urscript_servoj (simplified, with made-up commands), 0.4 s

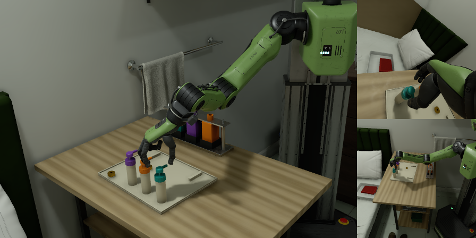R joints 37 40 72 -94 58, 547 -561 910, 0 0 -100, 20 -98 0, 53, tips 15 13 124, 23 81 125, 6 81 125, -10 40 66. Torso joints 671. Base. Camera 1587 -322 1505, -91 -15 -40, -14 99 -5
servoj([0.6414, 0.6932, 1.2493, -1.6437, 1.0145])
rq_move(114)
set_thumb([0.015, 0.013, 0.124])
set_index([0.023, 0.081, 0.125])
set_middle([0.006, 0.081, 0.125])
set_ring([-0.010, 0.040, 0.066])
set_torso([0.671])
set_base([0.000, 0.000, 0.0000])

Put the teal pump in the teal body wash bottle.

servoj([0.6004, 0.6748, 1.2066, -1.5567, 1.0243])
rq_move(113)
set_index([0.024, 0.081, 0.125])
set_ring([-0.010, 0.041, 0.066])
set_base([0.000, 0.000, 0.0004])
